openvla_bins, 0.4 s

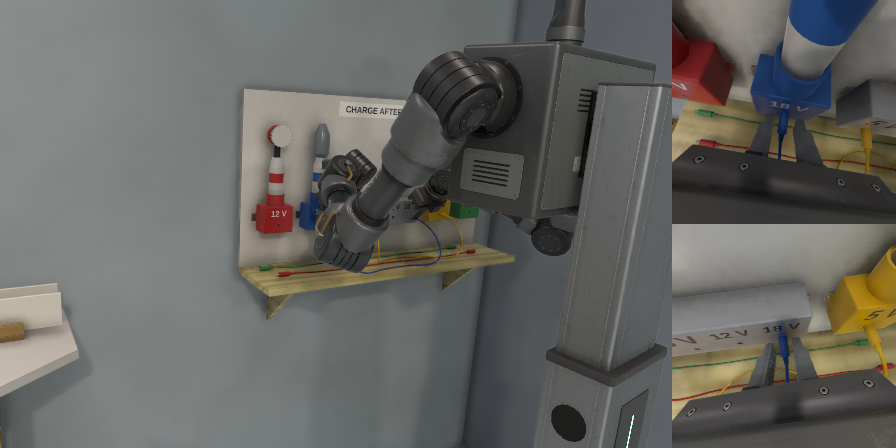R 232 -29 1646, -36 52 78, 83 -20 52, 24. L -27 -11 1488, -38 59 72, 86 -6 50, 28. Base. Camera 446, 6 -97 -22

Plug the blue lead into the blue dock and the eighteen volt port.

162 116 104 128 131 129 57 138 117 95 128 126 129 65 128 128 128
